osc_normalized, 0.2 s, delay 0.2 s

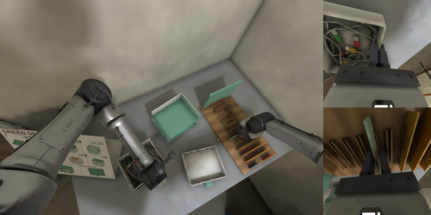R 536 -332 45, 0 0 -100, -72 -69 0, 17. L 208 44 97, 0 0 -100, -61 -79 0, 3. Base. Head 17 66. Camera 217 18 815, 39 12 -91, 30 -95 0

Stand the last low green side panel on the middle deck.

[-0.002, 0.000, -0.003, 0.000, 0.000, 0.000, 1.00, 0.000, 0.000, 0.000, 0.000, 0.000, 0.000, 0.99, 0.000, 0.000, 0.000, 0.000, 0.000]
